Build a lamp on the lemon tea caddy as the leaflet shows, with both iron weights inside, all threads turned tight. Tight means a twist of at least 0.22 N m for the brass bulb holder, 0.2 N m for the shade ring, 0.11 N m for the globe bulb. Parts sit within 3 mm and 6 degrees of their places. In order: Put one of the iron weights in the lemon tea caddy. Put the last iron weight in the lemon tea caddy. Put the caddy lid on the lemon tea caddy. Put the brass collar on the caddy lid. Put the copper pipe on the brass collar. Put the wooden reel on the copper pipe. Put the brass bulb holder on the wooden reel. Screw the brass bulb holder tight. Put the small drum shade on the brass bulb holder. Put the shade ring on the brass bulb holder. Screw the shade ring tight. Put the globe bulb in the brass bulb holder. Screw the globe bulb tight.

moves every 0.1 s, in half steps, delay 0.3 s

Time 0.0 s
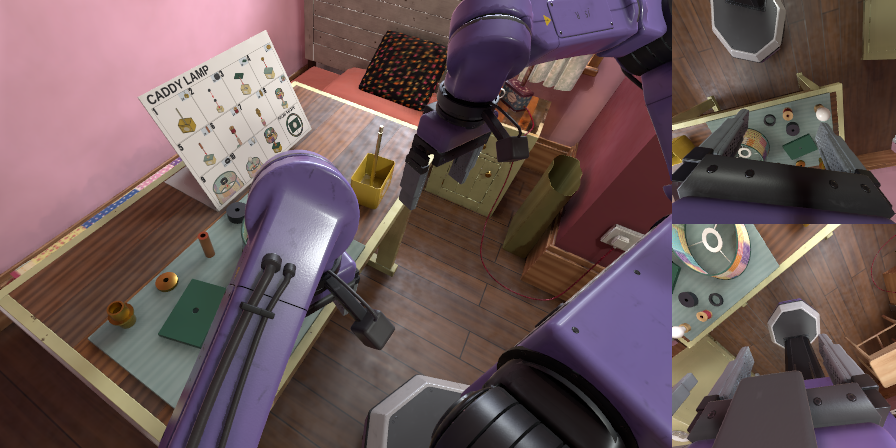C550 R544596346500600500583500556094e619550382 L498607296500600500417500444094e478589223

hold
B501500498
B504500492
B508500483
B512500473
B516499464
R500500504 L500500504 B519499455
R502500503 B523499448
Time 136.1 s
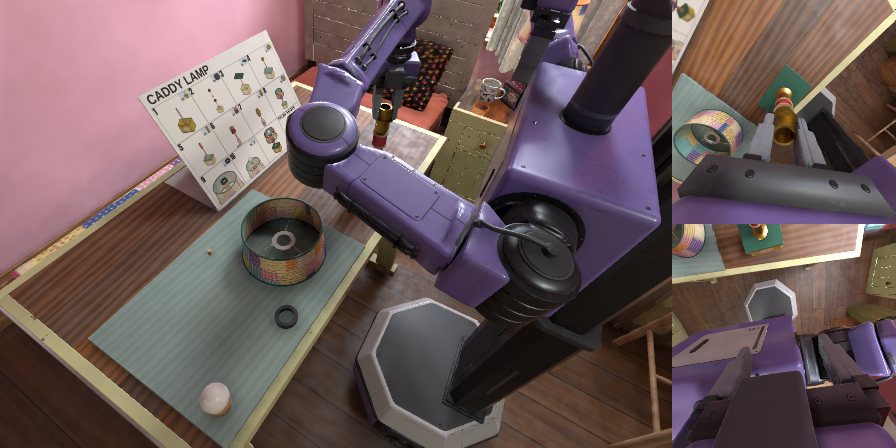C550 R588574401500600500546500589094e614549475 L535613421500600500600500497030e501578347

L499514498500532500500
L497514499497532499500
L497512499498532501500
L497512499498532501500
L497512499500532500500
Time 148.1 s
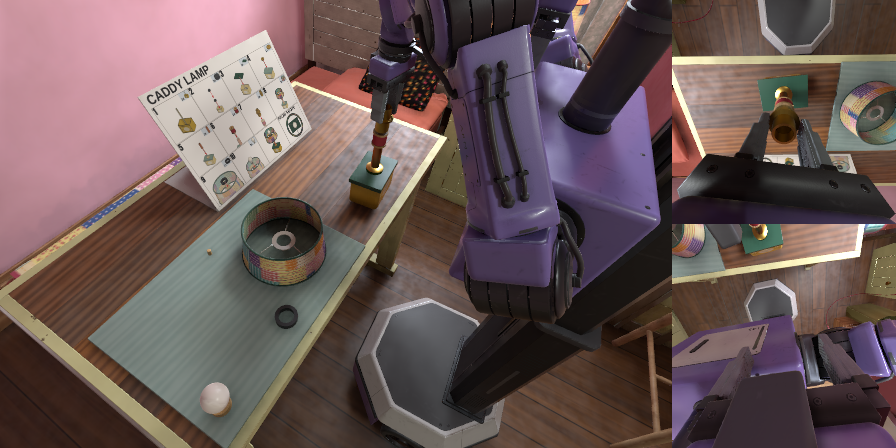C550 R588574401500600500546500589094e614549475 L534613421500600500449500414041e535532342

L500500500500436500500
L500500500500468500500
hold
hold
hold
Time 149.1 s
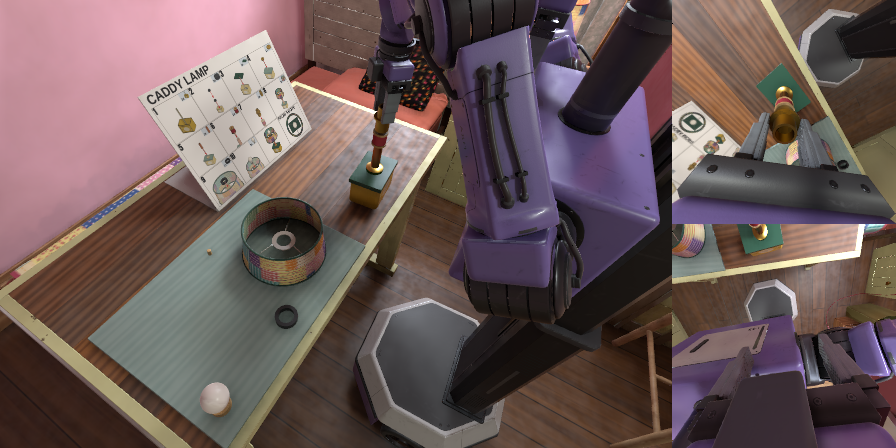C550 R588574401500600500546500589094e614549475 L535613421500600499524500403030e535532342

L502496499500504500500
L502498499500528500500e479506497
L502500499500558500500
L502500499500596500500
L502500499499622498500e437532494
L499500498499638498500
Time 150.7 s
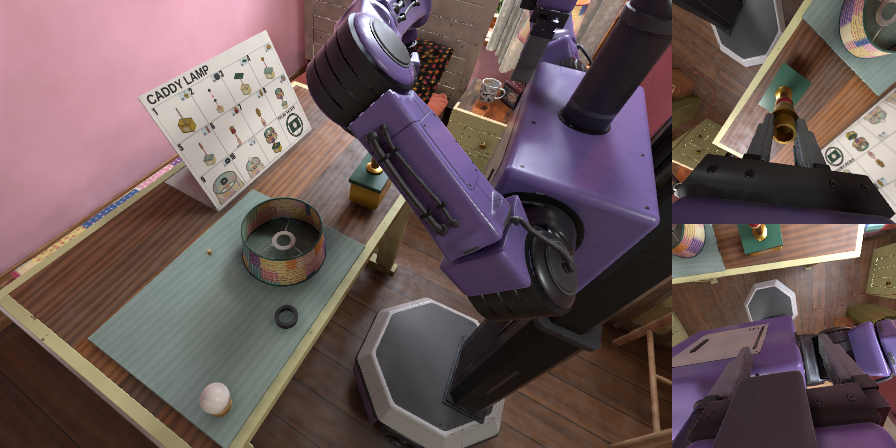C550 R588574401500600500546500589094e614549475 L535613421500600500404500527030e509551341

L500500500500646500500e474570514
L500500500500646500500
L500500500500646500500e482570516
L503500501500648500500e486570516
L503500501500648500500e491574520
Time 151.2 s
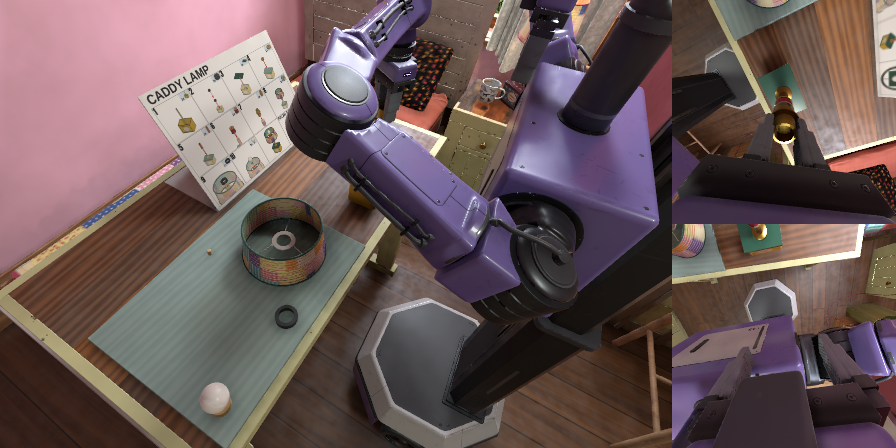C550 R588574401500600500546500589094e614549475 L535613421500600500474500597030e503565343

L503500501500648500500
L503500501500646500500e500568519
L503500501500646500500
L504500500500646500500e504546514
L504500500500646500500e503526508
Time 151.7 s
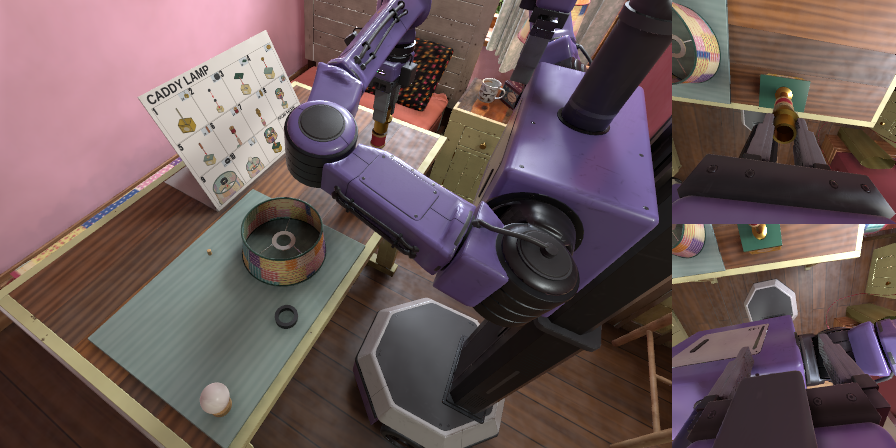C550 R588574401500600500546500589094e614549475 L534613421500600500571500571030e501579347

L504500500499646498500e502508503
L504500500499648498500e501504502
L504500500497642499500e503504505
L504500500499616498500
L504500500500586500500
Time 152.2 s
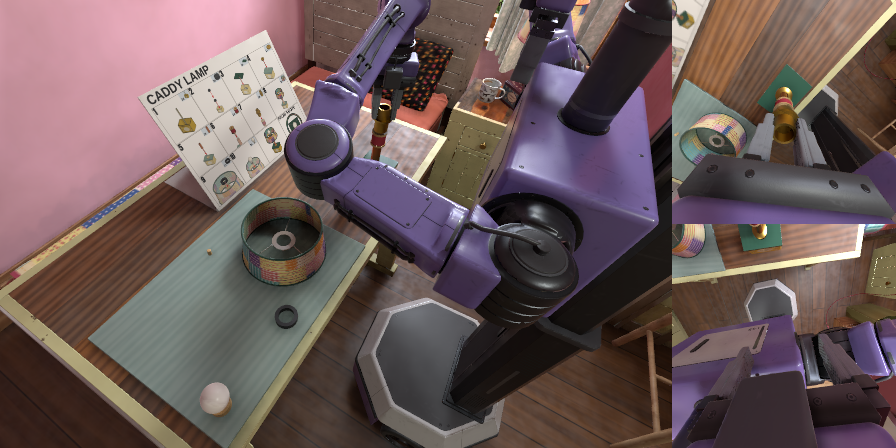C550 R588574401500600500546500589094e614549475 L534613421500600500597500475030e501585348

L504500500499562498500
L504500500499552498500
L504500500499550498500
L504500500499550498500
L504500500500556500500
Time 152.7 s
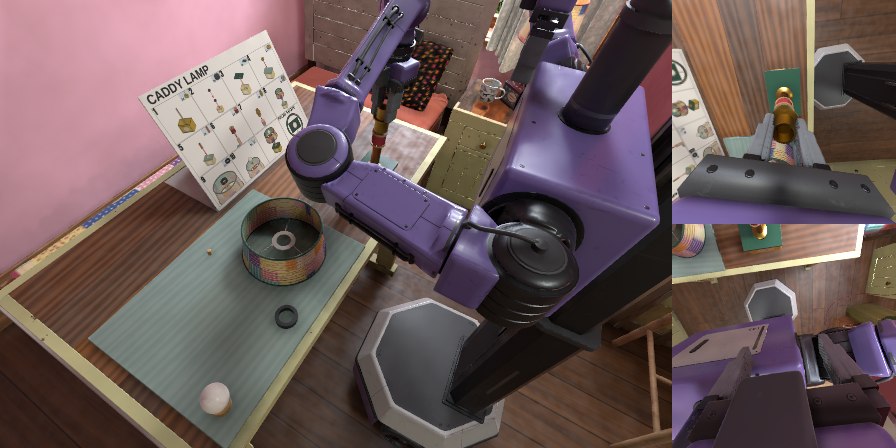C550 R588574401500600500546500589094e614549475 L534613421500600500562500422030e502588350

L504498500500560500500
L504498500500546500500
hold
L504498500499510498500
hold
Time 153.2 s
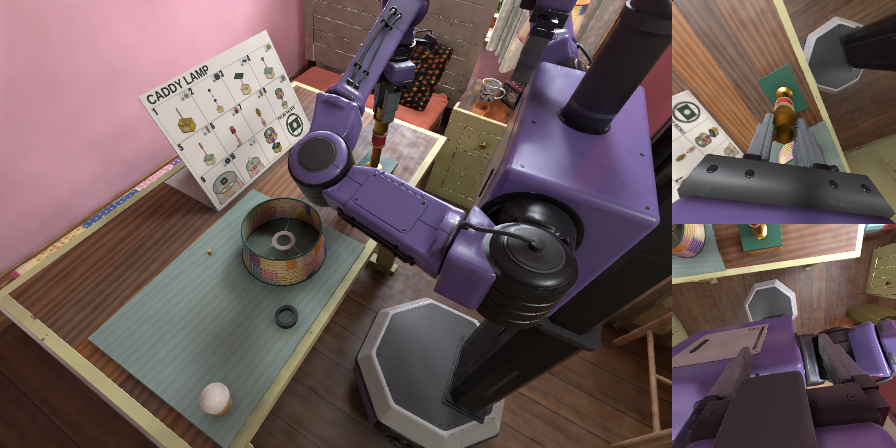C550 R588574401500600500546500589094e614549475 L534613421500600500528500404030e503592351

hold
hold
L504498500500498500511
hold
hold
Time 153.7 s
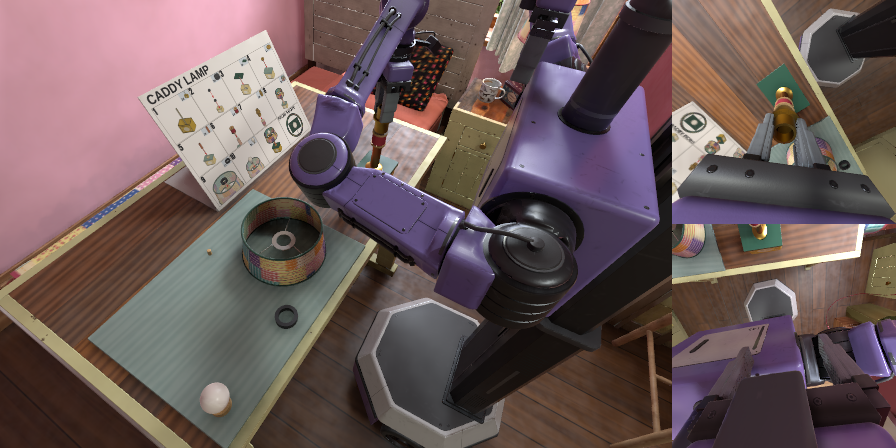C550 R588574401500600500546500589094e614549475 L534613421500600500524500403030e503592351

hold
L499500498499486498500
L499498498499458498500
L499496498500424500500e494472494
L500496500500390500500
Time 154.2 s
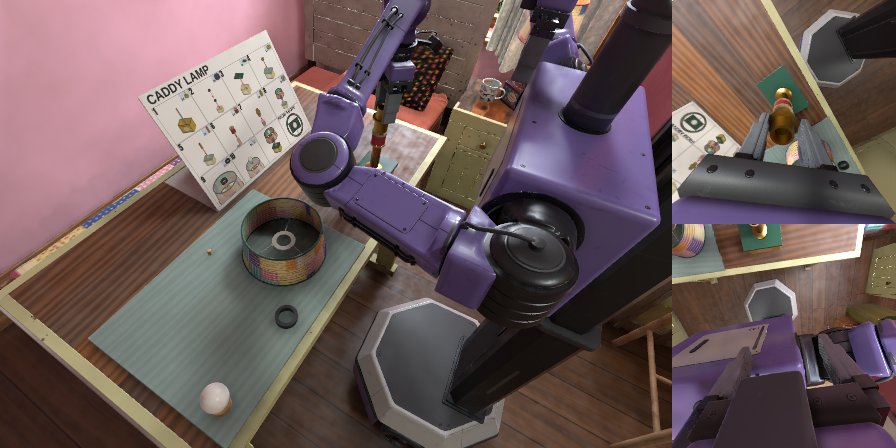C550 R588574401500600500546500589094e614549475 L535613421500600500526500403041e503592351

L500498500500368500500
L500500500500358500500e491442482
L500500500500354500500
L500498500500354500500
L500498500500354500500e502434480
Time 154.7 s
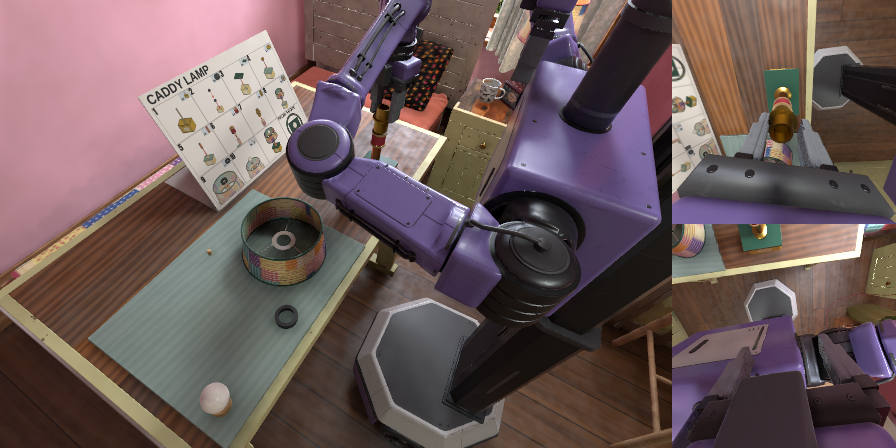C550 R588574401500600500546500589094e614549475 L535613421500600500584500445041e501583348

L500498500503354501500
L500500500501354502500
L497498499501354502500e514432482
L499498498500354500500
L500498500502354499500e521438484
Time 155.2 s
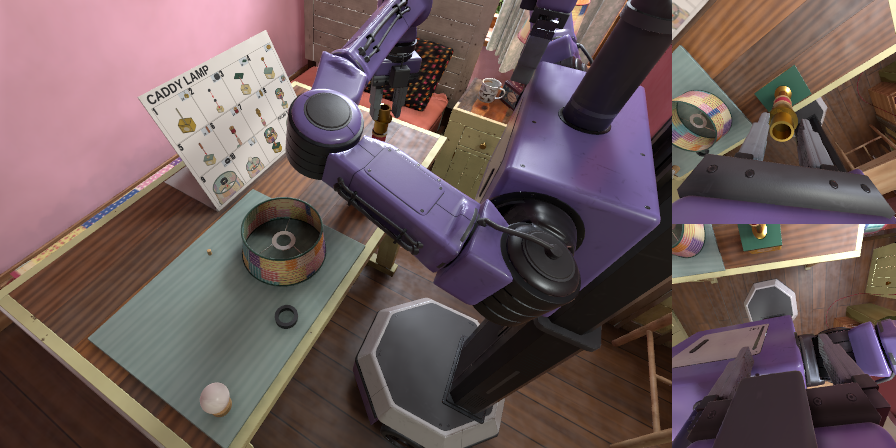C550 R588574401500600500546500589094e614549475 L535613421500600500590500544041e502569345

L500500500502354499500
L500500500500354500500e530438488
L500500500500354500500
L500498500500354500500e541440493
L500498500500354500500
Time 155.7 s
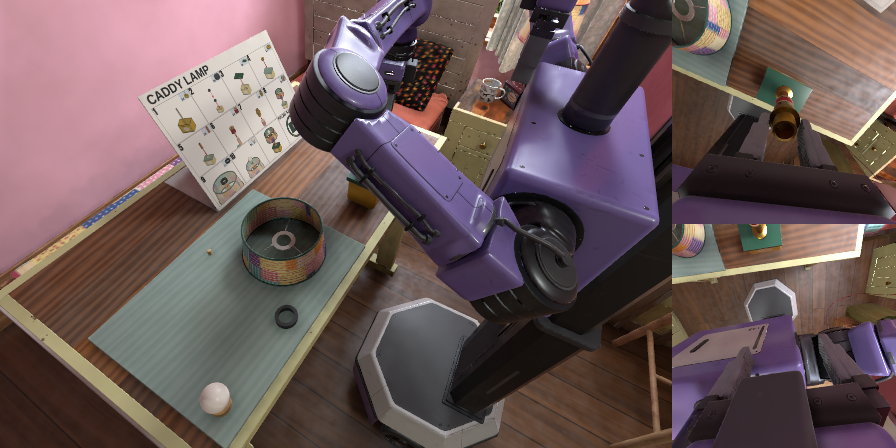C550 R588574401500600500546500589094e614549475 L535613421500600500507500600041e507555342

L499498498500354500500
L499498498500354500500e552444496
L500500500500354500500
L500500500500354500500
L500500500500354500500e565456502
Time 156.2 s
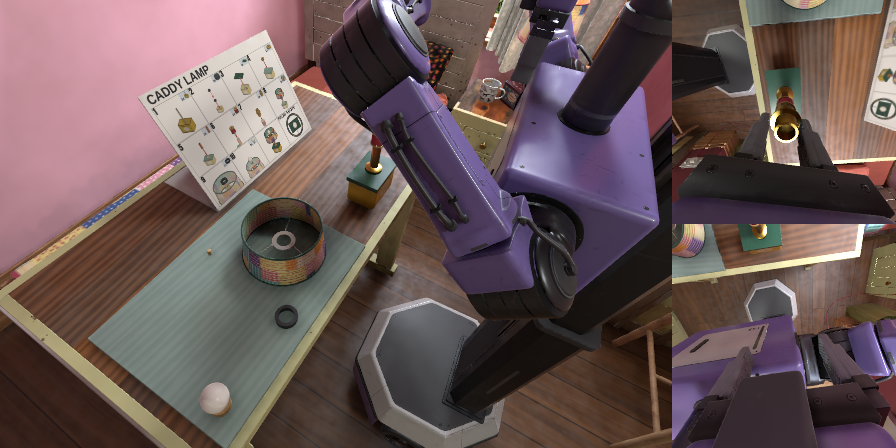C550 R588574401500600500546500589094e614549475 L535613421500600500418500557041e517543340

L500498500500354500500
L500498500500354500500
L500498500500354500500e561470504
L499498498501354502500e540482503
L500500500501354502500e517492501
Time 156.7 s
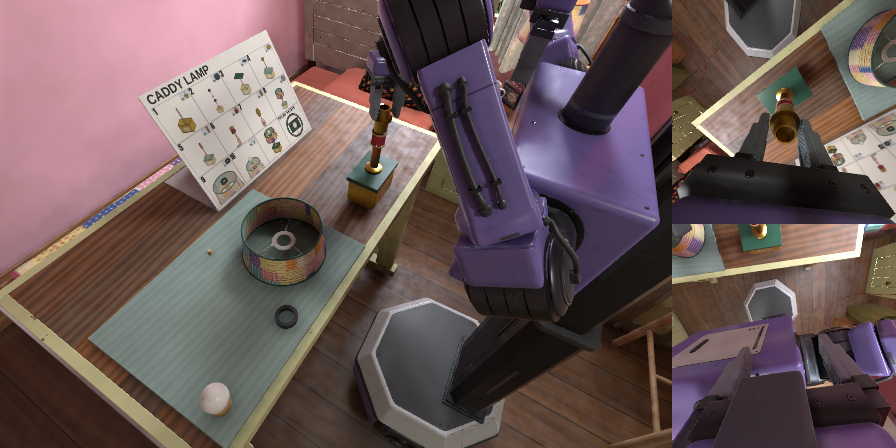C550 R588574401500600500546500589094e614549475 L535613421500600500409500458041e530534341

L499500498500354500500e504498500
L500500500500366500500e503498501
L500500500500388500500e500500500
L500500500500422500500e497500499
L500502500500456500500
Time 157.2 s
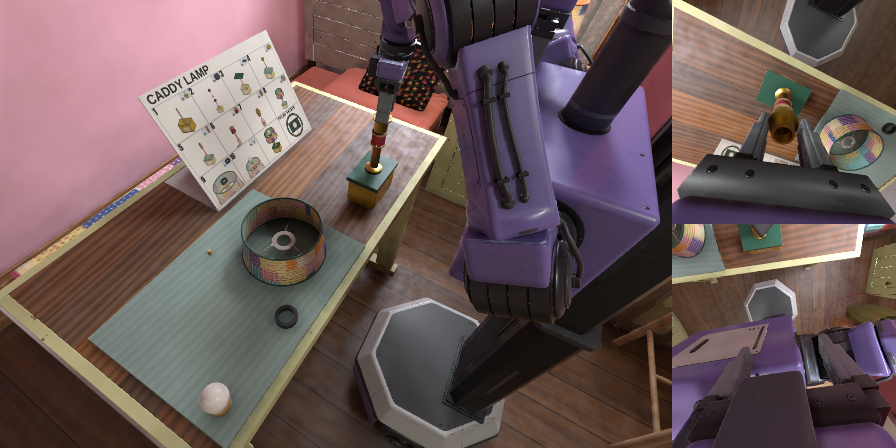C550 R588574401500600500546500589094e614549475 L535613421500600500490500401041e535531341

L500500500500482500477
hold
hold
hold
L501500497502516499500
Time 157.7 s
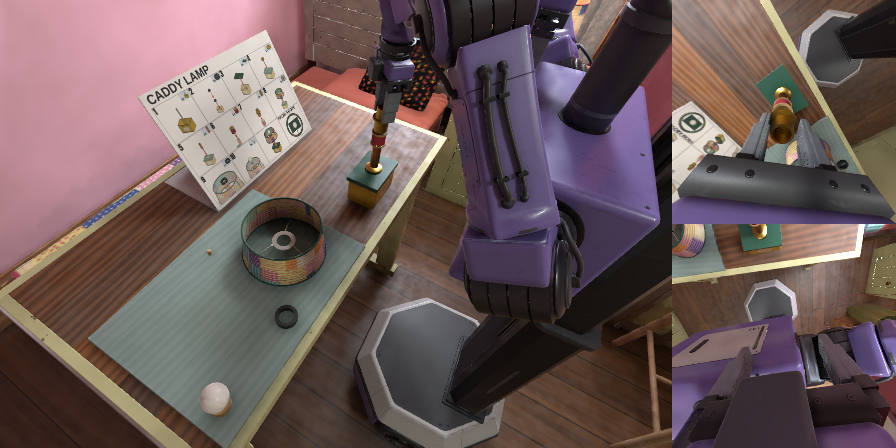C550 R588574401500600500546500589094e614549475 L535613421500600499525499403030e535531342

L501502497502542499500
L499502498502578499500e458518493
L499502498500610500500
L499502498500632500500e430536494
L499502498500642500500
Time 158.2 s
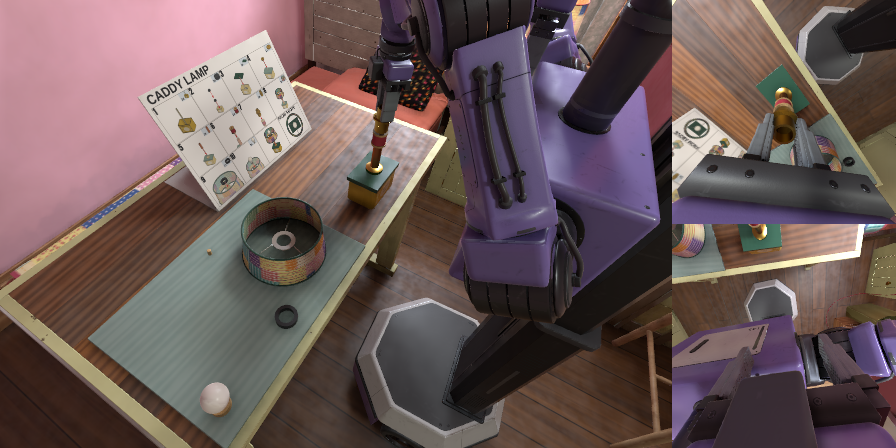C550 R588574401500600500546500589094e614549475 L535613421500600500506500400030e533532341

L499502498499646498500e427548496
L499502498499646498500
L500502500499646498500e436558503
L500502500499646498500
L500502500499646498500e445564506
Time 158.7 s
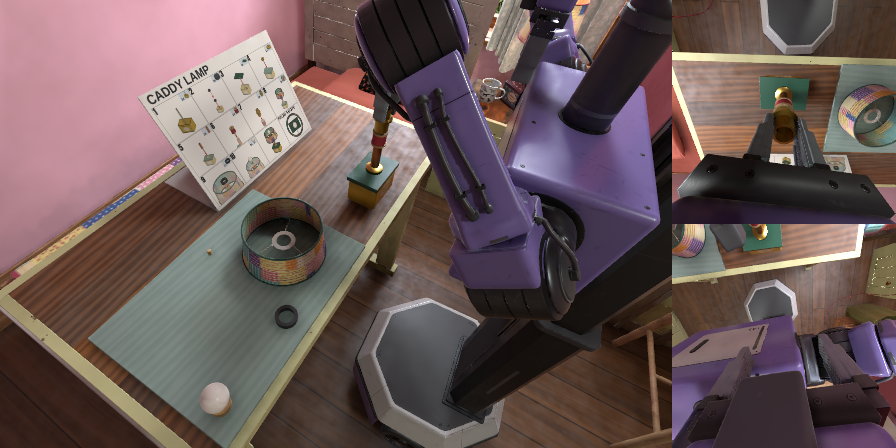C550 R588574401500600500546500589094e614549475 L535613421499600500421499439030e519540340

L501502502499646498500
L501502502499648498500e454570510
L503502501499648498500
L503502501499648498500e463572512
L503502501499646498500
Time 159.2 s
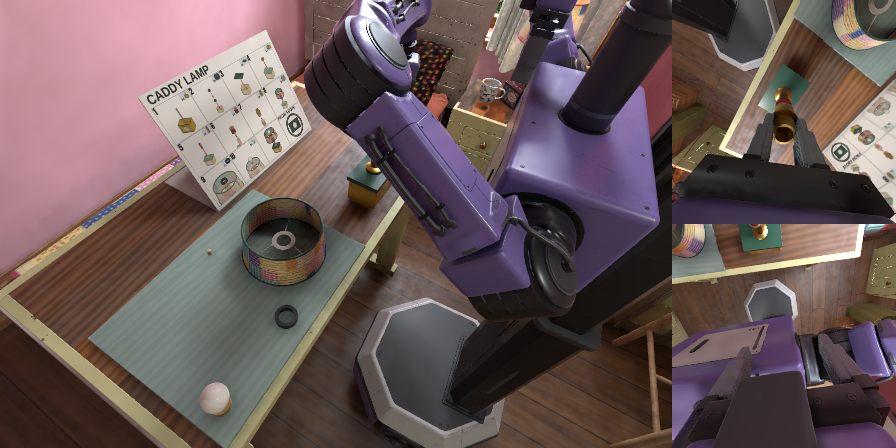C550 R588574401500600500546500589094e614549475 L534613421499600500407499537030e509552341

L504502500499646498500e474574514
L504502500499646498500
L504502500499648498500e483576518
L504502500499648498500
L503502498499648498500e492576521
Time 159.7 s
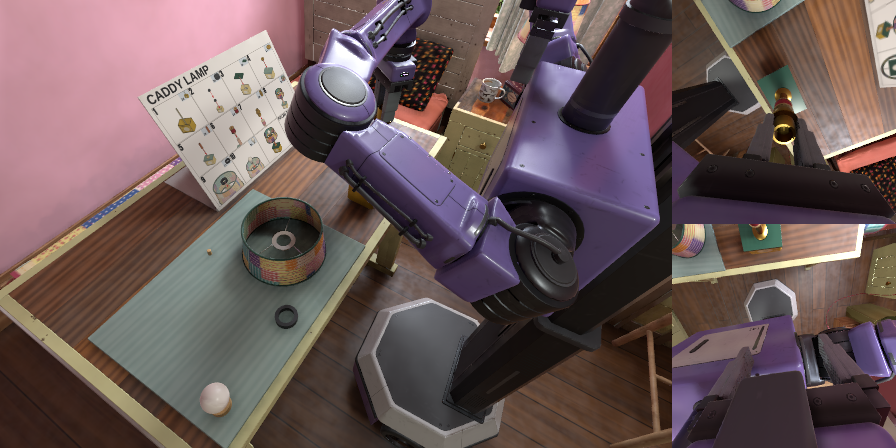C550 R588574401500600500546500589094e614549475 L534613421499600500485499599030e503566344

L503502498499646498500
L503502498499646498500e501574521
L503502498499646498500
L503502498499648498500e505544516
L502502499499648498500e503522505
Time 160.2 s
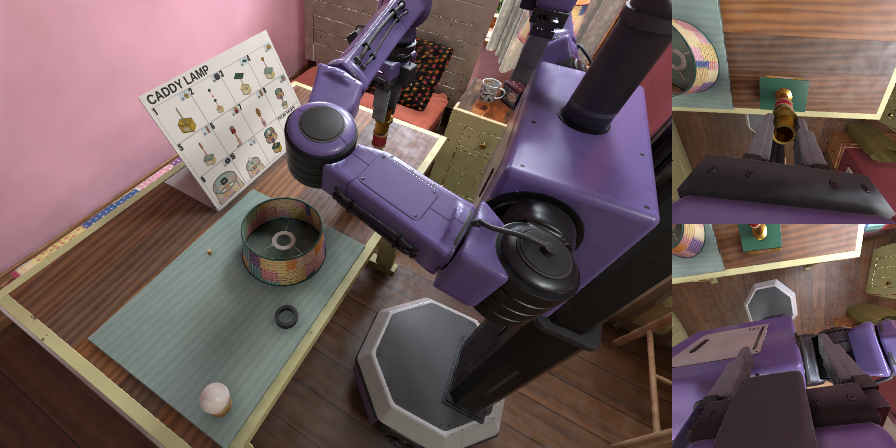C550 R588574401500600500546500589094e614549475 L534613421500600500577500563030e501580347

L501502497499648498500e500508500
L501502497500646500500e499498498
L501502497500646500500
L501502497498646501500
L499502498498636501500
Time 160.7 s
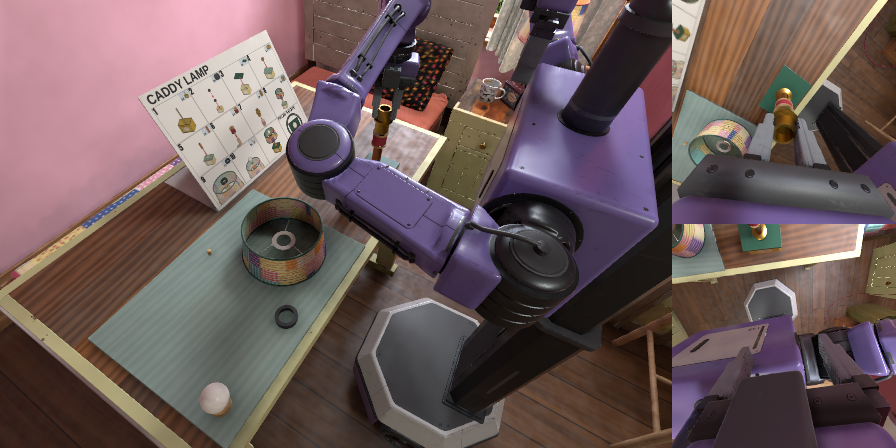C550 R588574401500600500546500589094e614549475 L535613421500600500594500465030e502586349

L499502498498614501500
L499500498500580500500
L499500498500544500500
hold
hold
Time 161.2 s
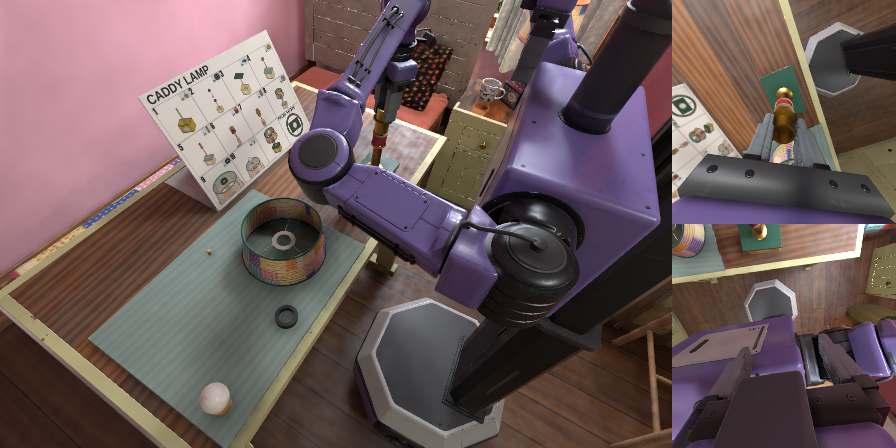C550 R588574401500600500546500589094e614549475 L535613421500600500532500405030e503591351

hold
L498500501500500500511
hold
L500500500
hold
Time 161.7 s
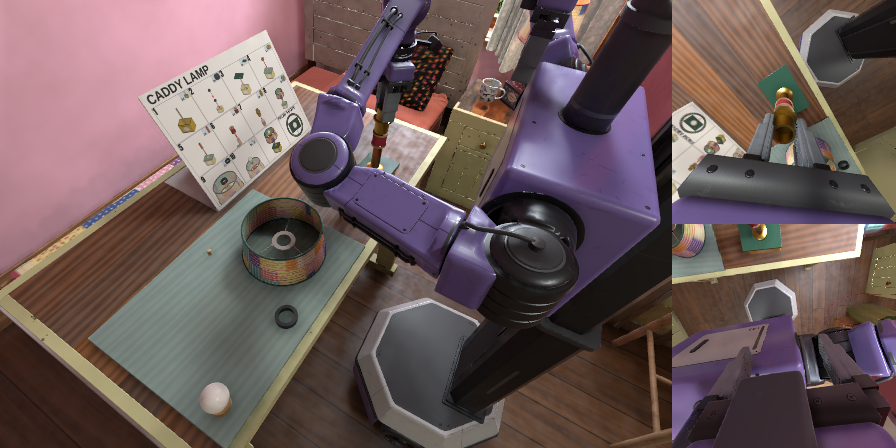C550 R588574401500600500546500589094e614549475 L535613421500600500524500403040e503592351

L502500499500494500500
L500500500500470500500
L500498500500438500500
L500498500500400500500e492462491
Re500500500 L500498500500372500500
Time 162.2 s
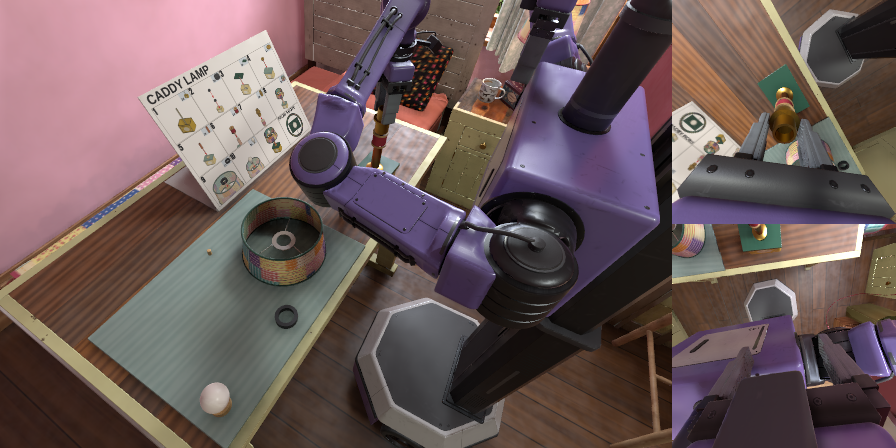C550 R588574401500600500546500589094e614549475 L535613421500600500528500404041e503592351

L500498500500354500500
L499500498502348499500
L500498500502346499500e496430479
L499498498502346499500
L500500500500346500500e507428481
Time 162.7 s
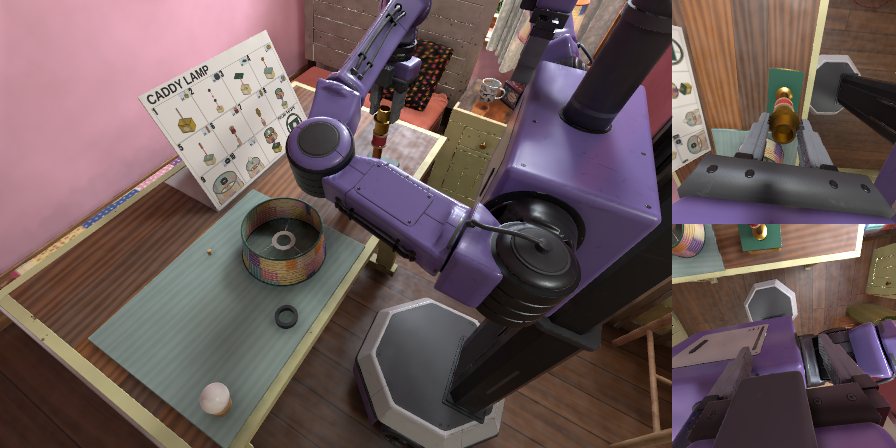C550 R588574401500600500546500589094e614549475 L535613421500600499591500458041e501581348

L500498500500344500500e512426481
L500500500500344500500
L500498500500346500500e519432486
L499500498500346500500
L499498498500346500500e528434487
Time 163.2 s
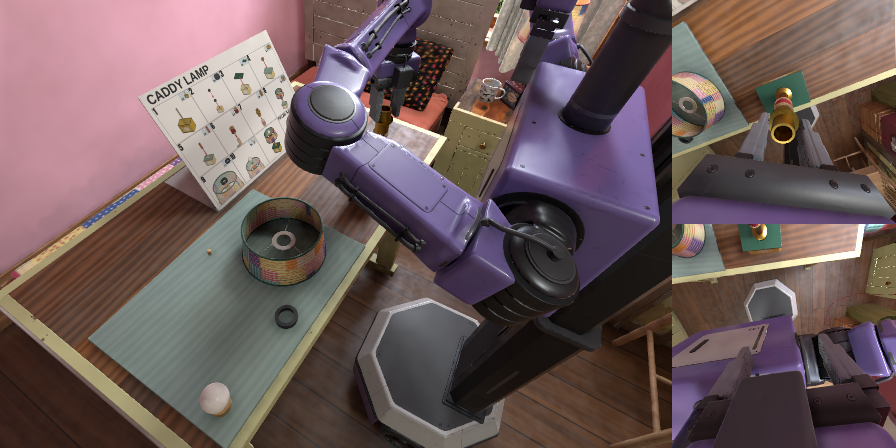C550 R588574401500600500546500589094e614549475 L535613421500600500578500562041e503566344

L500500500500346500500
L500498500500346500500e541434491
L500500500500346500500
L500498500500346500500e550438492
L500498500500346500500
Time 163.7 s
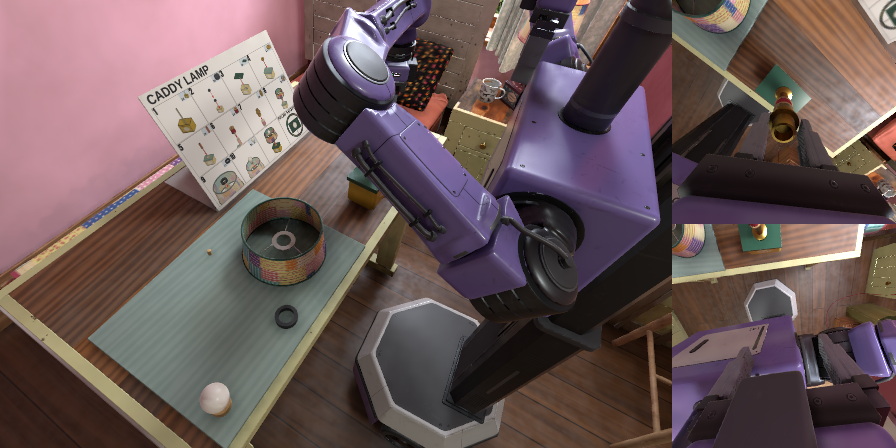C550 R588574401500600500546500589094e614549475 L535613421500600500481500598041e509552341

L500498500500346500500e557444497
L500500500500346500500
L500500500500346500500e565452502
L499500498500346500500
L499498498500344500500
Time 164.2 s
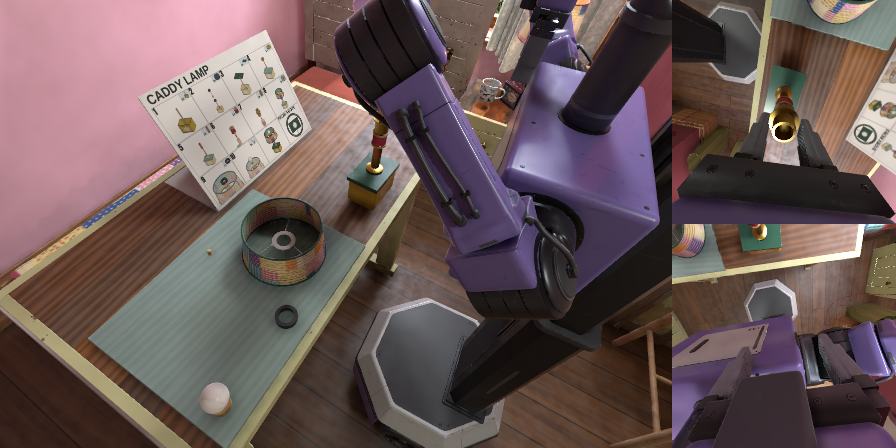C550 R588574401500600500546500589094e614549475 L535613421500600500404500528041e520540340

L499498498500344500500e573466506
L500498500500346500500e548480505
L500500500500346500500e521492503
L500500500500346500500e501500502
L500500500500346500500e496502500
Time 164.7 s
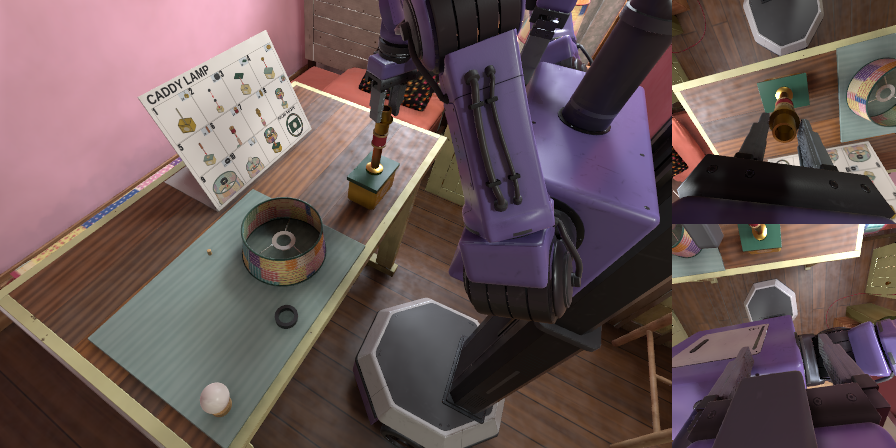C550 R588574401500600500546500589094e614549475 L535613421500600500432500427041e535532341

L500500500500350500500e500500500
L500500500500370500500e504498500
L500500500500396500500
L500500500500436500500
L500500500500468500477
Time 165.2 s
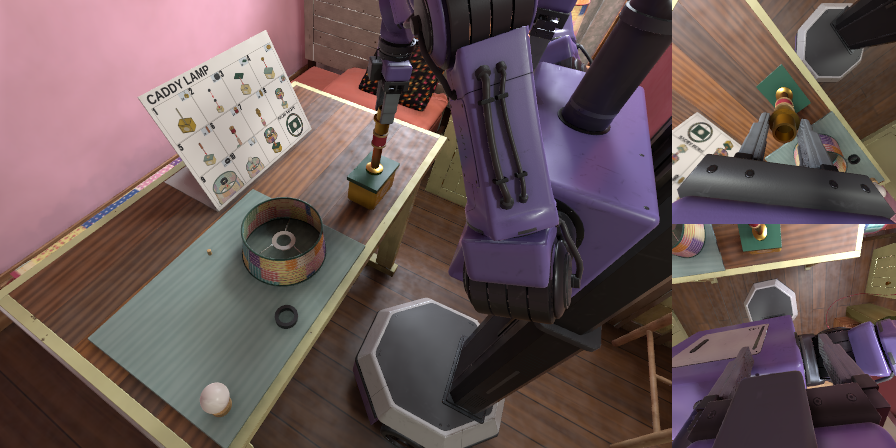C550 R588574401500600500546500589094e614549475 L535613421500600500531500405041e535531341

hold
hold
hold
L500500500500506500500
L500502500500526500500
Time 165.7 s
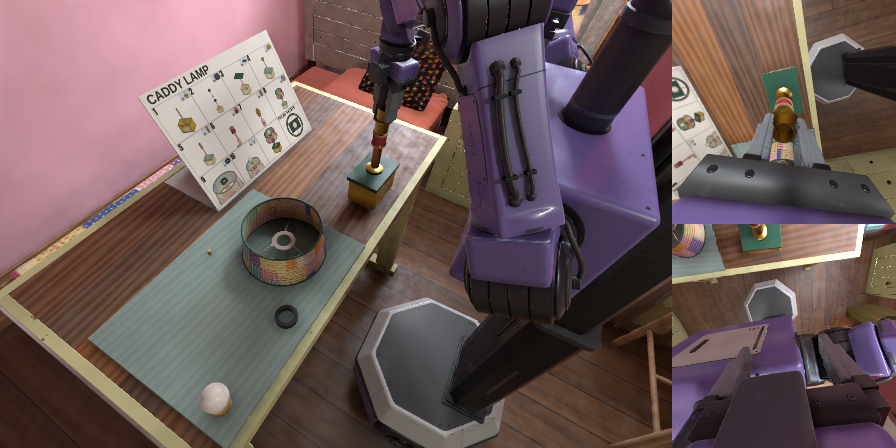C550 R588574401500600500546500589094e614549475 L535613421500600500557500418030e538531342

L500504500500552500500e467512497
L500504500500586500500
L500504500500610500500
L500504500500626500500e435532494
L500504500499632498500
L500504500499634498500
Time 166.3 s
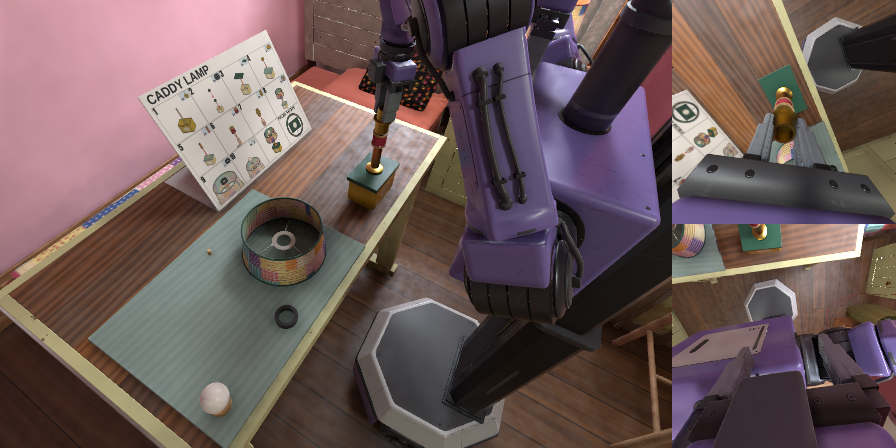C550 R588574401500600500546500589094e614549475 L535613421500600500521500402030e532533341

L500504500499634498500e436546500
L500504500499634498500
L498504501499630498500e441554504
L499504503499614498500
L501502502499590498500
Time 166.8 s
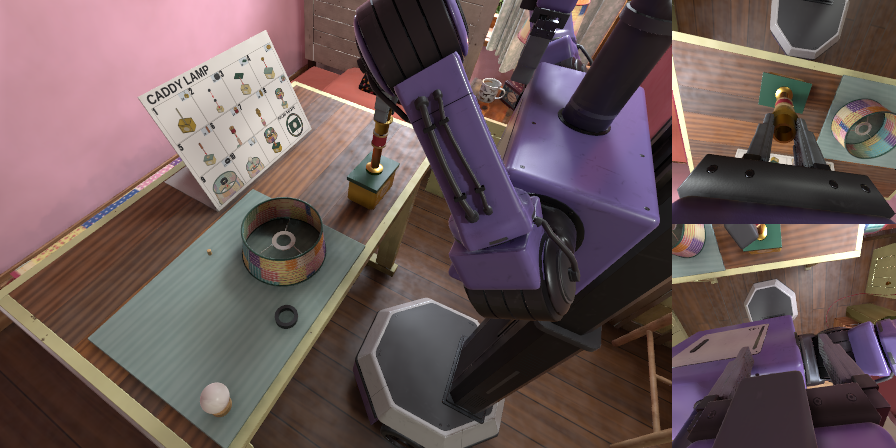C550 R588574401500600500546500589094e614549475 L535613421499600500434500425030e519540340

L501502502500556500500
hold
hold
hold
hold
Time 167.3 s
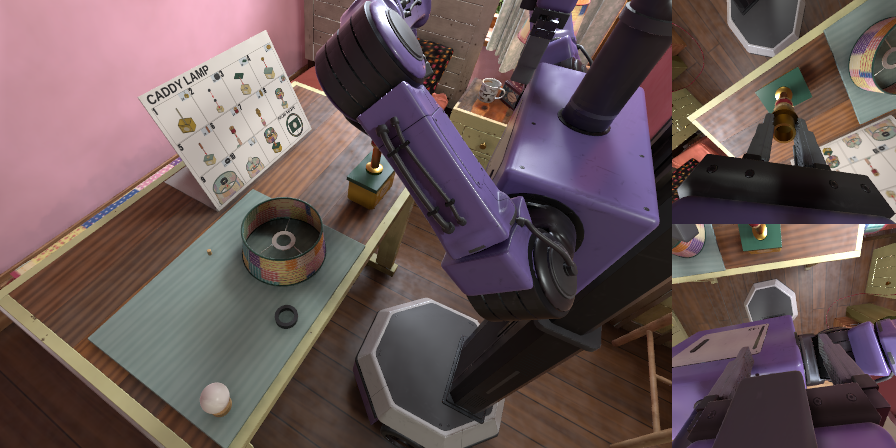C550 R588574401500600500546500589094e614549475 L535613421500600500403500474030e513547340

L501504502500508500500
L501508502500520500500
L501512502500532500500
L501514502500538500500
L501514502499542498500
L501512502499542498500
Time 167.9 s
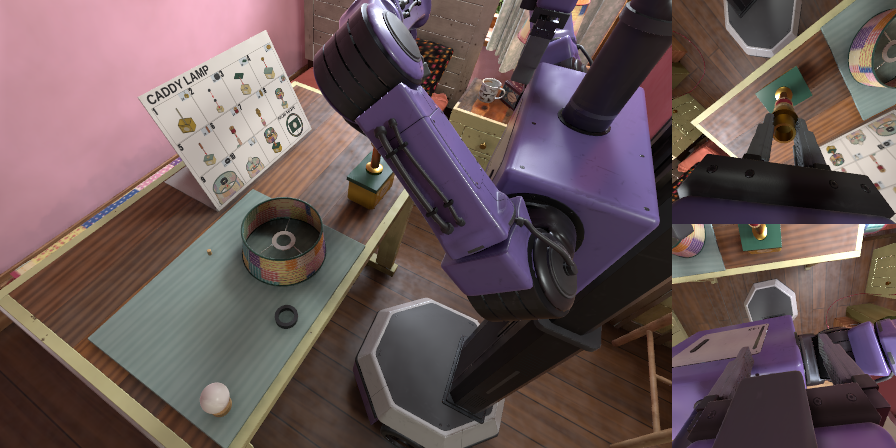C550 R588574401500600500546500589094e614549475 L535613421500600500402500481030e512547341

L501512502500542500500
L501512502500542500500
L501512502500542500500
L501512502500542500500
L501514502498542501500
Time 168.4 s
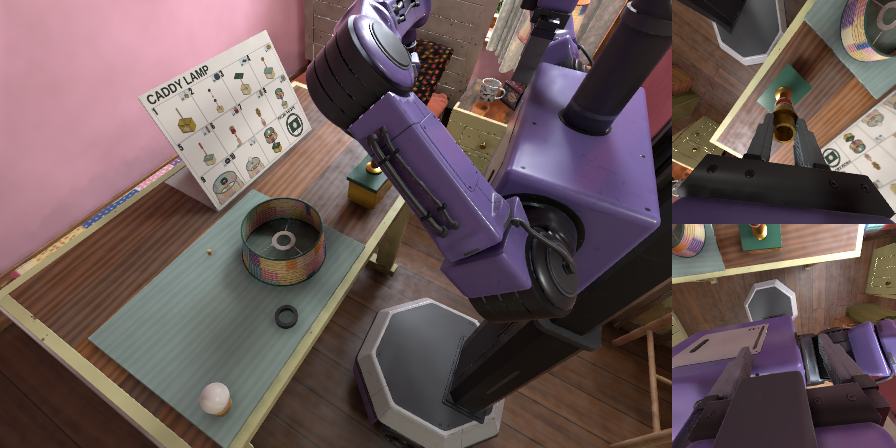C550 R588574401500600500546500589094e614549475 L535613421500600501400500509030e510550341

L501512502498542501500
L501512502498542501500
L501512502500544500500
L501512502500544500500
L501512502500544500500
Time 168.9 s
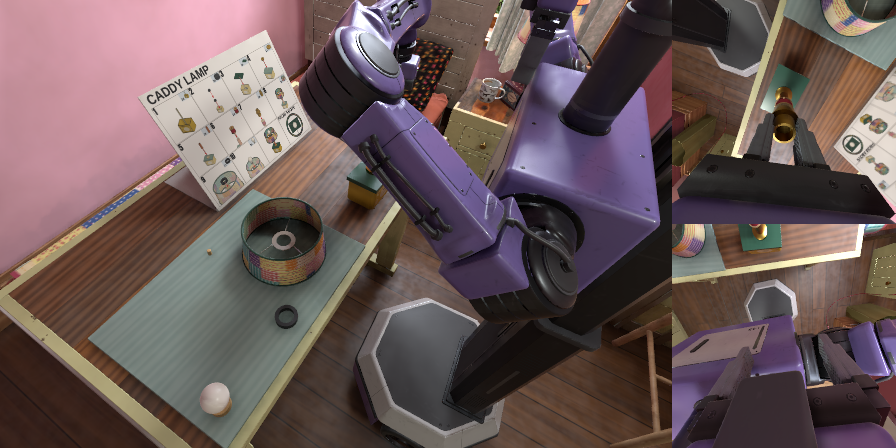C550 R588574401500600500546500589094e614549475 L535613421500600501407500537030e508553341

L501512502500542500500
L501512502500542500500
L501512502500542500500
L501512502498542501500
L501512502498542501500
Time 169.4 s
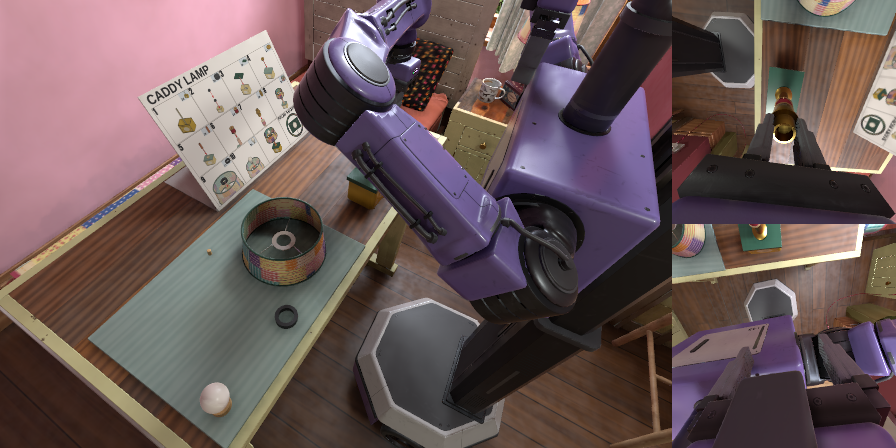C550 R588574401500600500546500589094e614549475 L535613421500600501422500563030e507556342

L501512502498542501500
L501512502500542500500
L501512502500542500500
L503512501500542500500
L503512501500542500500
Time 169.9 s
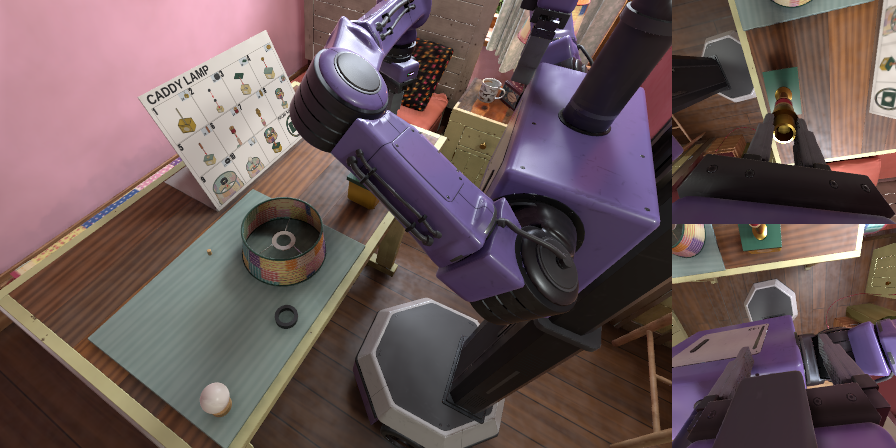C550 R588574401500600500546500589094e614549475 L534613421500600500444500583030e505559342

L503514501500542500500
L501512502500544500500
L501512502500544500500
L501512502500542500500
L503512501500542500500
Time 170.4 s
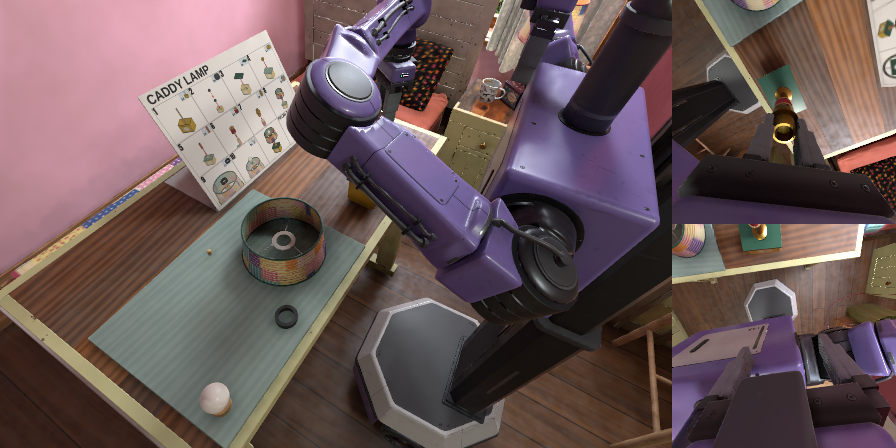C550 R588574401500600500546500589094e614549475 L534613421500600500470499595030e504562343

L503512501500542500500
L503512501500542500500
L503512501500542500500
L503512501500542500500
L503512501500544500500
